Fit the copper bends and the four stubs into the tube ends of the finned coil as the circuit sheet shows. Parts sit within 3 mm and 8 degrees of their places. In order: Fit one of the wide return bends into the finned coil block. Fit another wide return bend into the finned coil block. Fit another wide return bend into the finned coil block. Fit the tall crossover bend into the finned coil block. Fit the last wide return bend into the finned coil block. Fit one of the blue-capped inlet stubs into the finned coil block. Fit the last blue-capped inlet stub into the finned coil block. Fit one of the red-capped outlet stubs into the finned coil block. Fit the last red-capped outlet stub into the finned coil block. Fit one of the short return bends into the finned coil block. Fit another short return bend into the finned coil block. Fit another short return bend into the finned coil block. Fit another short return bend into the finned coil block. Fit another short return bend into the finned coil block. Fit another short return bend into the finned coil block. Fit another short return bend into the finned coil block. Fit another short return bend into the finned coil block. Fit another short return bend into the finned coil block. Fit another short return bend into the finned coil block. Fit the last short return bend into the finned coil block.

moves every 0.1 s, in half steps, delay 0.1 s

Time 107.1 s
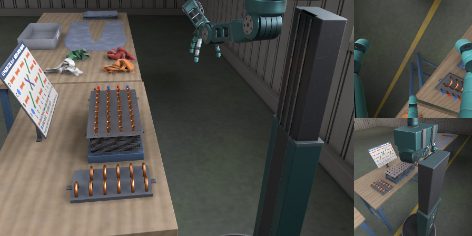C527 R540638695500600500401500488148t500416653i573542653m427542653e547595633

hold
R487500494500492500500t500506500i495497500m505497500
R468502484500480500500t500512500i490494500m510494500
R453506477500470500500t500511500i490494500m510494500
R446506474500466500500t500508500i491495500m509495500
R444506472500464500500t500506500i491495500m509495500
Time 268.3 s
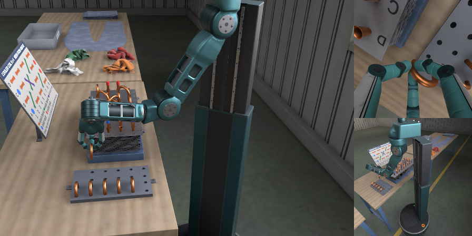C527 R428682552488597522516524404007t500488651i510506652m489506652e498638546

R500428579
R500440591502500498500
R498452599
R497464605502500498500
R499472608
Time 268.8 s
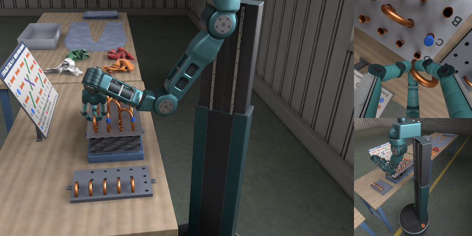C527 R428666573490597522517524404007t500488651i510506652m489506652e497639555

R499478609
R499482609
R499482609500500498500
R499482609
R499484609
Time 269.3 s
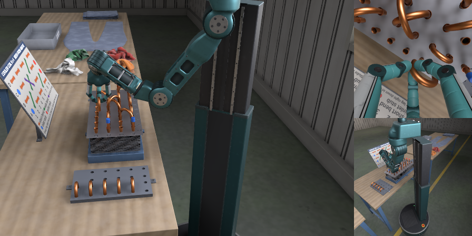C527 R427660606491597522517523404007t500488651i510506652m489506652e494638568

R499484609
R499484609
R500486610
R500492610502500500500
R499498608
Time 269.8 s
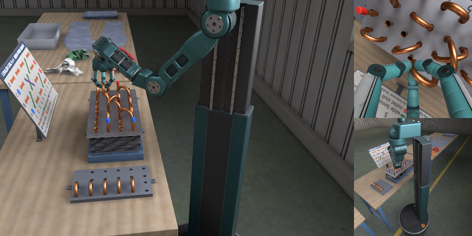C527 R426656636492597522517524404007t500488651i510506652m489506652e490633583

R499512597
R499528583502502500500
R500542559
R499548538502500500500
R500542524
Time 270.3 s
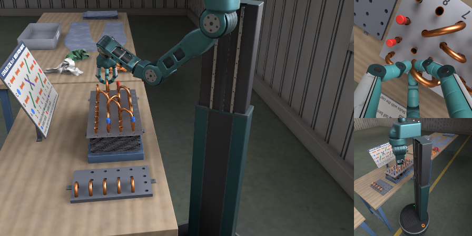C527 R426661658493597523517524404007t500488651i510506652m489506652e488626595

R499530514
R499516506500500500500
Rm513493493
R500500500
hold
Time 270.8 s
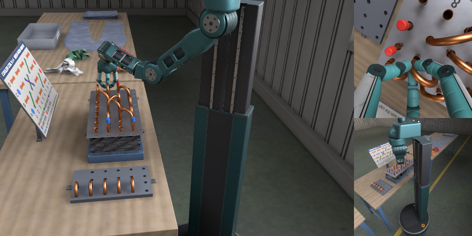C527 R426668662493597523517524404007t500488651i510506652m489506652e489626597

hold
R502506498498500500500
R502512498496502497500
R502520498496502497500
R500522500
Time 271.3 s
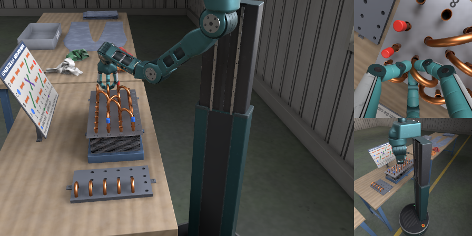C527 R426670662494597522517523404007t500488651i510505652m489506652e488625598

R500524500
R500520500
R500512498
hold
hold
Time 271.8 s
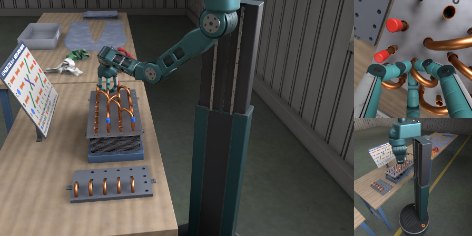C527 R426675662494598521516522404007t500488651i509505652m489506652e488625598

R500504500
Rt500507497i490495494m510494495
Rt500502499i496498498m503498498
Rt500499500i501500500m499500500
R500502500t500499500m499501500
Rt500498500i501501500m499501500
Rt500498500i502501500m498501500
Rt500494500i507504500m495503500
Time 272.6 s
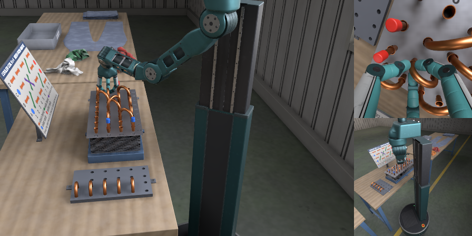C527 R426675662494598521516522404011t500486652i511506652m487507652e488625598

Rt500492500i509505500m493504500
Ri507504500
hold
R500496500
R501474496
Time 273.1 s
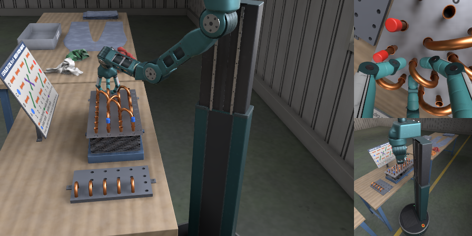C527 R426675662494598521516522404028t500478652i520511652m481511652e488625598

R504452491500498500500t500499501
R509446473498494500500
R514450454494492497500
R521458429492488497500
R525468409492484497500
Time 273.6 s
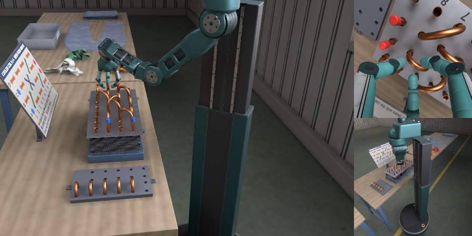C527 R428664656494598519520520404030t500476653i520512652m480511652e490628595

R530478400492484497500
R531482396491484496500
R531484396491482496500
R529488395491482496500
R529498397491484496500
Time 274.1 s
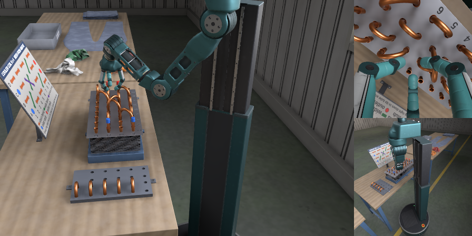C527 R436657629493599512535513407030t500476653i520512652m480511652e497638584

R531506398489484496500
R531516398489482496500
R529524397491482496500
R531526398490484498500
R530526400490484498500
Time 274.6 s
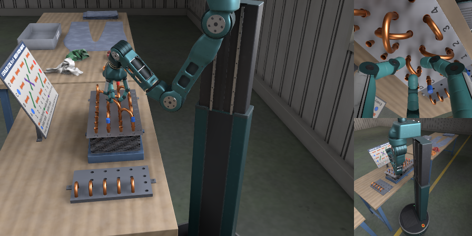C527 R444660601495600503550505414030t500476653i520512652m480511652e506644573

R530526400490484498500
R528526401490484500500
R528532403490484500500
R527540405492482501500
R527546405492482501500
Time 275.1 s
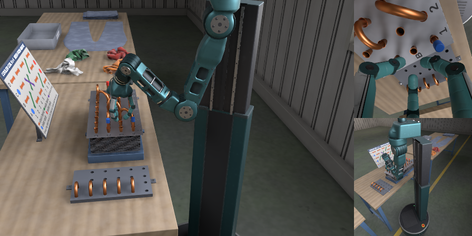C527 R453667574495600494563499422030t500476653i520512652m480511652e519649564

R527548407490484500500
R529548410490484500500
R527548409489484502500
R527548409489484502500
R527548409489484502500
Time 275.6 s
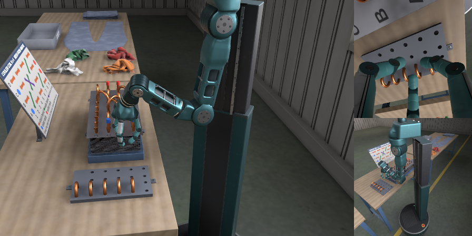C527 R461680548496599486574494433030t500476653i520512652m480511652e532652562

R527548409489484502500
R527548409491484504500
R525548417491484504500
R521546431491486503500
R514548454494492501500
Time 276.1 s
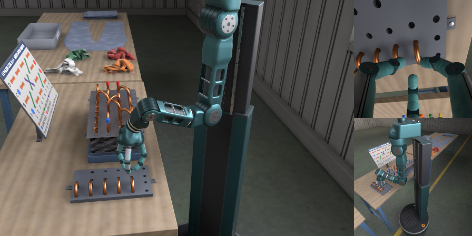C527 R468694523496597478584491446030t500476653i520512652m480511652e538652562

R511550475496496501500
R508544489
R505534497
R502518500500500500500
hold
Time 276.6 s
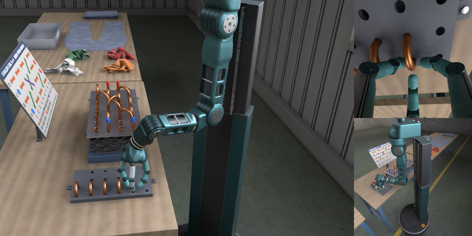C527 R471705516497597475586490450030t500476653i520512652m480511652e540652563

hold
R498498500t500503500i498499500m502499500
R498498502t500506500i496498500m504498500
Ri496498500
Rt500506500i496497500m504498500
Rt500506500i496497500m504498500
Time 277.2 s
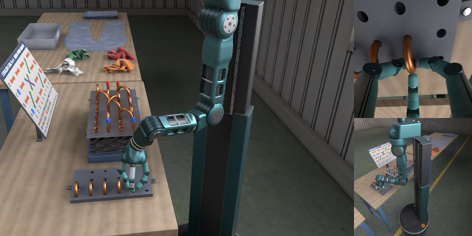C527 R471706516497597475586490450023t500481653i518510652m482510652e540652563

Rt500506500i496497500m504498500
Rt500506500i495497500m504498500
Rt500506500i495497500m504498500
Rt500501499i500500499m504498500
Rt500503499i497498499m501499500
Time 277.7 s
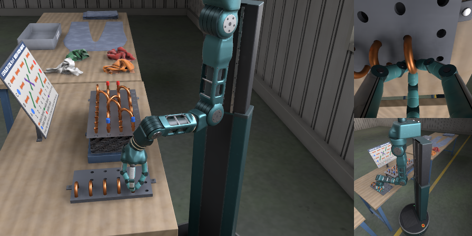C527 R471706516497597475586490450010t500489653i512507653m488507652e540652563

Rt500507497i492495496m506497497
Rt500511495i487493493m510495494
hold
R500496500t500509495
R500478502i489493494
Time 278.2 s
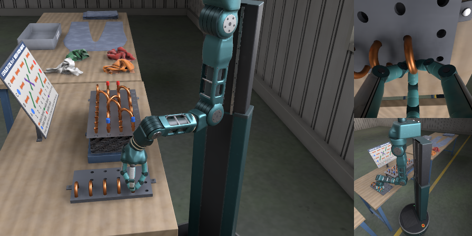C527 R471706516497597475586490450007t500490653i512507653m489506652e540652563

R496456509
R490444531500500498500
R484440556
R479440573500500498500
R478440579500500498500
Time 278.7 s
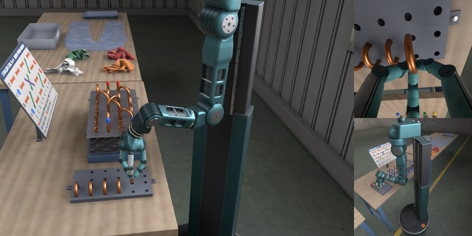C527 R469695523497597475586490450007t500490653i512507653m489506652e540652563

R477438581500500498500t500509495i487493493m511494494
R477438583t500511495i486492492m512494493
R477440583502500498500t500512494i485491491m513493492
R475442581m513493492
R475446585500500498500m513493492
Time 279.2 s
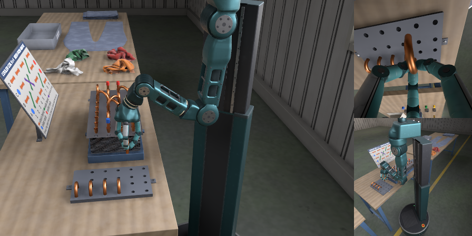C527 R463679543498597475586488450006t500491653i511507653m489506652e535652563

R474452587501500496500t500511494m513493492
R476464585t500508496i489493494m509496495
R478476579m509496495
R479492569
R483504558m510495495
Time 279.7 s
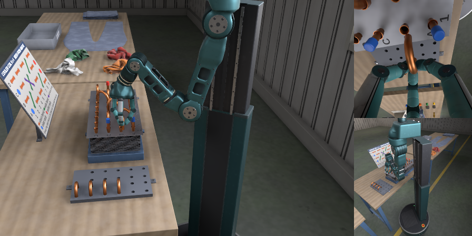C527 R456666569500597475586487450007t500491653i512507653m489506652e521650567

R489510541
R493512527
R496508513502500498500
hold
hold
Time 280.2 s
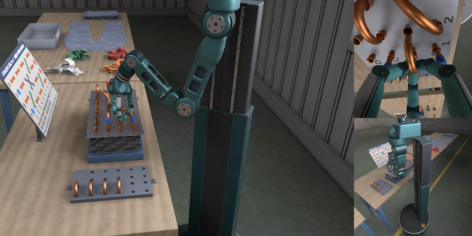C527 R453668579501597475586487450007t500491653i512507653m489506652e519649571

hold
R500504500506502499500m510496495
R498506502511502498500
R498510502m510496495
R500514500502500498500m510496495
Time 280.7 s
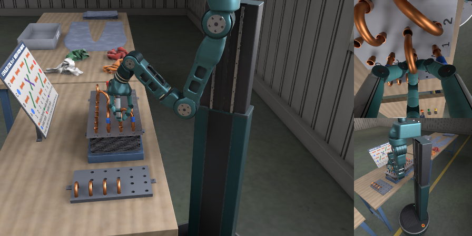C527 R452669579502598480585488449007t500491653i512507653m489506652e518649570

R500518500m510496495
R500520500m510496495
R500520500m510496494
R502516500m510496494
R500510500m510496495
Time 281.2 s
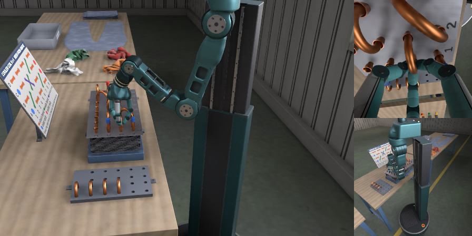C527 R452674579503598481585487449007t500491653i512507653m489506652e520650569

Rm510496495
Rt500509496i487493493m512495494
Rt500510495i486492492m513495493
R500500500t500511495i484491491m514494493
Rm514494493
Rm514494493
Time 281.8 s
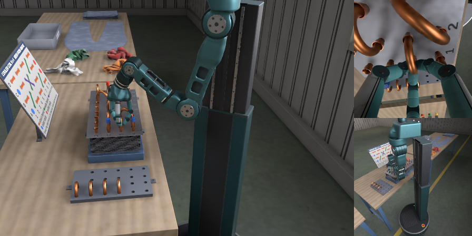C527 R452675579503598481585488449006t500491653i511507653m489506652e521650569

Rm514494492
R500500500m514494492
Rm514494492
Rm514494492
Rm514494492
Ri485492492m514495493
Rt500505498i493496497m507497497
R502502498t500499500i499500500m500500501
Ri501500500m499500500
Rt500499499i501501499m499501499
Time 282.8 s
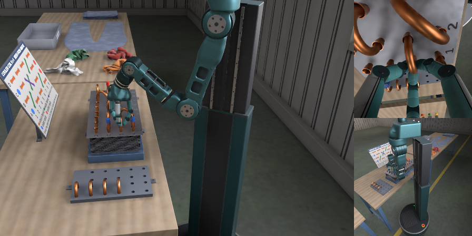C527 R452675579503598481585488449008t500490653i512507653m489507652e521650569

Rt500498499i502501499m498501499
Rt500497500i503502500m497502500
Rt500489500i507504500m492505500
R500500500t500489500i507504500m492505501
Ri504503500m495503501
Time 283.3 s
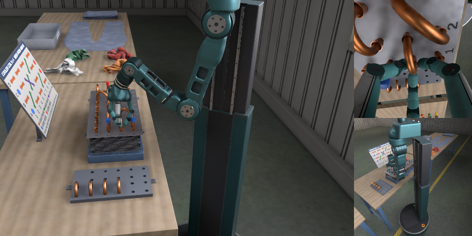C527 R452675579503598481585488449022t500481653i517510653m483510652e521650569

hold
hold
hold
R498484502
R495460503
R495452493
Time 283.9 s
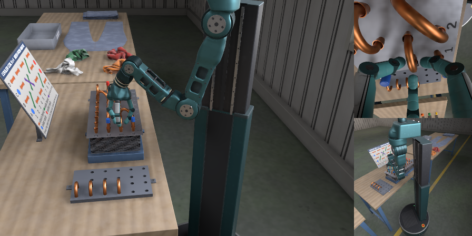C527 R452674579503598481585488449030t500476653i520512653m479512653e520650569

R496460477498502500500
R501480449498504498500
R504506421498506498500
R507530406498506498500
R509544404498506498500
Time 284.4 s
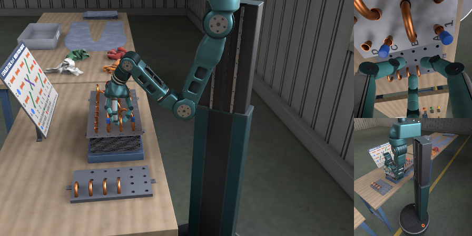C527 R452667569503598480583487446030t500476653i520512653m479512653e517649567

R509552406498506500500
R507554408498506500500
R507552408498506500500
R508554408496506497500
R507554408496506497500
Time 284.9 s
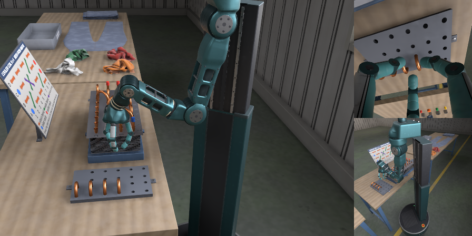C527 R454682541503598479580485441030t500476653i520512653m479512653e524650560

R507552408498506500500
R508550412498506500500
R508550422498506500500
R508550445498504500500
R510552469
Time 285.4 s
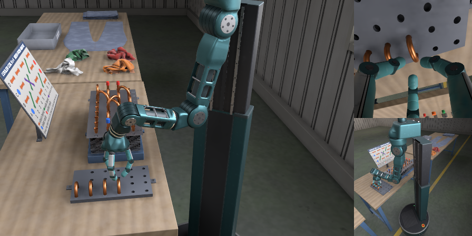C527 R457696517503597477576483437030t500476653i520512653m479512653e524650554

R511546486498500500500
R509536496
R504522499
hold
R502502500
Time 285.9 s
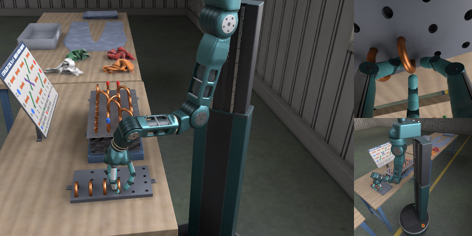C527 R459706514503597476576482437030t500476653i520512653m479512653e525650553

hold
R500500500t500501500i499499500m501499500
Rt500506500i495497500m505497500
hold
Rt500506500i495497500m505497500
Rt500506500i495497500m505497500
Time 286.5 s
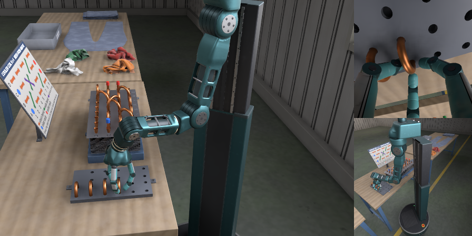C527 R459706514503597476576482437022t500481653i517510653m483510653e525650553

Rt500506500i495497500m505497500
Rt500506499i495497499m506497499
Rt500506499i495497499m506497499
Rt500502499i498499499m502499499
Rt500505497i493496496m507496496
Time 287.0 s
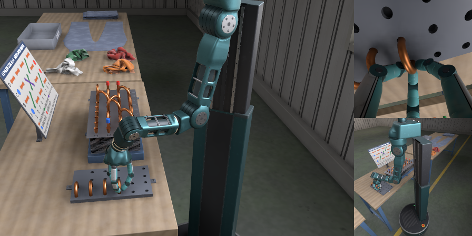C527 R459706514503597476576482437009t500488653i511507653m489507653e525650553

R500500500t500509495i488493493m512493493
Rt500512494i485491491m515492491
hold
R500486502
R499462506
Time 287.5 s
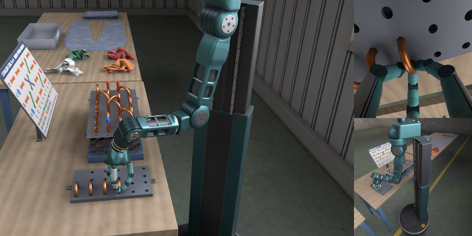C527 R459706514503597476576482437007t500489652i510506653m490506652e525650553

R490444521
R482436543
R475434560500500498500
R471432570
R470432576
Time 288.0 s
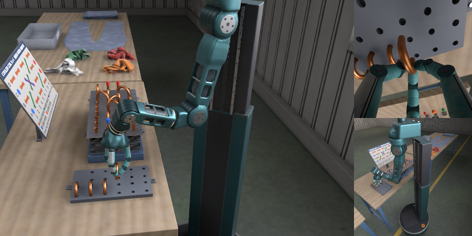C527 R456694521503597476576482437007t500489652i510506653m490506652e523650555

R470432576
R470432574
R470432574
R470432574
R470432574
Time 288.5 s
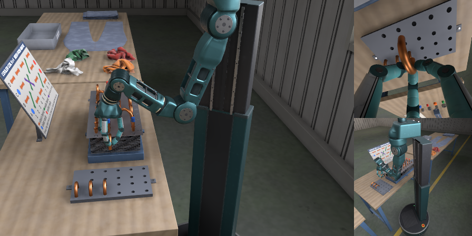C527 R447673543504597476576482437007t500489652i510506653m490506652e513647558

R470438574
R470446574
R468468577
R467496583
R465516591
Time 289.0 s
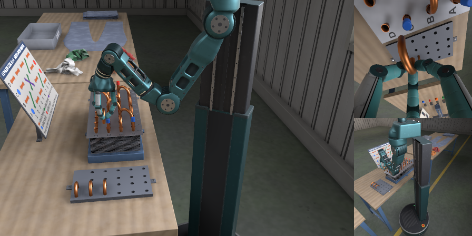C527 R438658564504597476576481437007t500489652i510506653m490506652e500641566

R463524595
R464524589
R467524581
R471522570
R477520559
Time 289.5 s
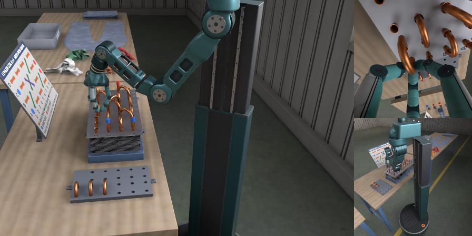C527 R429663586505597476576481438007t500489652i510506653m490506652e495637577

R482518543
R488516530
R493510517
R497504508
hold
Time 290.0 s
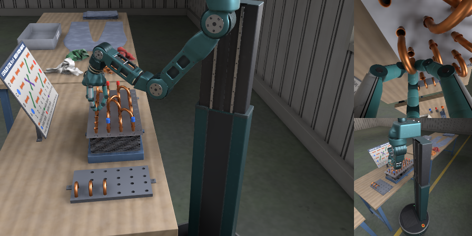C527 R424668599505597476576481438007t500489652i510506653m490506652e492635582

hold
hold
R500506500502500498500
R500512500505500497500
R500518500
R502522500
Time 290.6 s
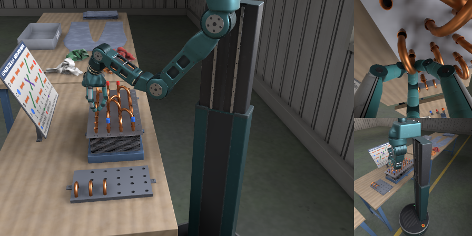C527 R424669600505597478576482437007t500489652i510506653m490506652e492635581

R502524500
R500522500
R500512500
hold
hold
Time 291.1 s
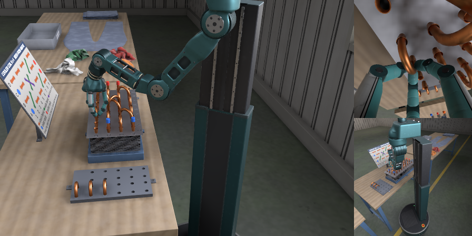C527 R424675600505597478575482437006t500489652i510506652m490506652e493636581

hold
Rt500505497i493496496m507496496
Rt500499500i499500500m501500500
Ri501500500m499500500
Rt500499500i501501500m499501500
Rt500498500i502501500m498501500
Rt500497500i502501500m498501500
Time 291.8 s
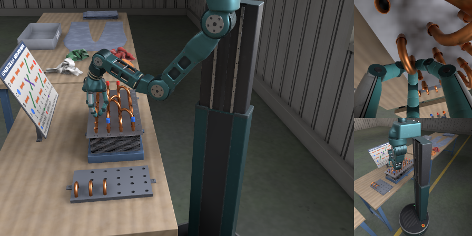C527 R424675600505597478575482437010t500487653i512507653m488507653e493636581

Rt500492500i507504500m493504500
Rt500491500i508504500m493504500
Rt500494500
hold
hold
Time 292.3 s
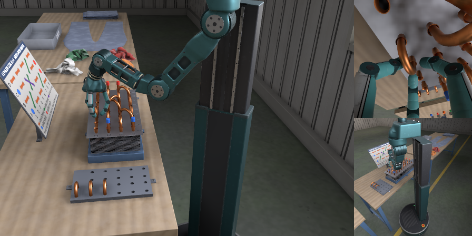C527 R424675600505597478575482437029t500477653i520511653m480511653e493636581

hold
R498486502
R493464503
R492454497502502500500
R495458483506504499500
R506470456512506500500
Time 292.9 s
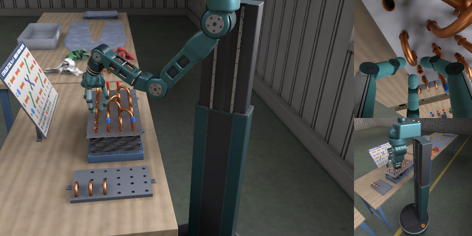C527 R423669600505598479575482436030t500477653i520512653m480512653e491634581

R516484422516508501500
R524496401518510501500
R527498395520510504500
R527506397520510504500
R526522403518510501500
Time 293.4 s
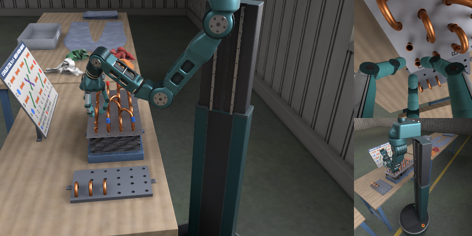C527 R427665580502600494570494429030t500477653i520512653m480512653e496639567

R525536409518510501500
R522546411518512503500
R522552411518512503500
R522554411517510505500
R524554411517510505500
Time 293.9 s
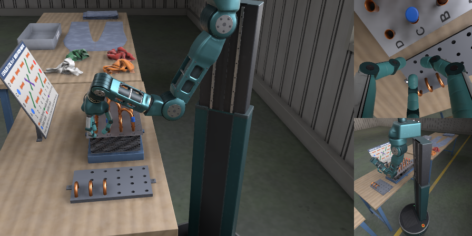C527 R434675555499599512562510422030t500477653i520512653m480512653e504643553

R522552411517510505500
R520552412517510505500
R522554412517510505500
R521550418515510507500
R518548432513508506500
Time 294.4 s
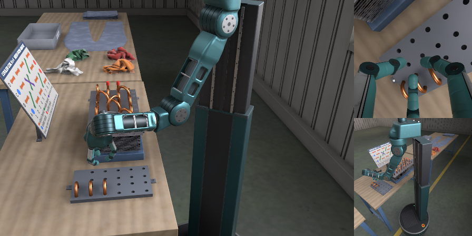C527 R440688534496596528554526420030t500477653i520512653m480512653e506640539

R516548456509506504500
R513550484
R510546502500500500500
R507536507500500500500
R505524505
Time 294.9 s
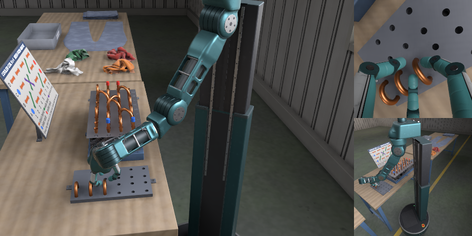C527 R444702522493593537549536420030t500477653i520512653m480512653e503634529

hold
hold
R500500500
hold
Rt500505500i495497500m505497500
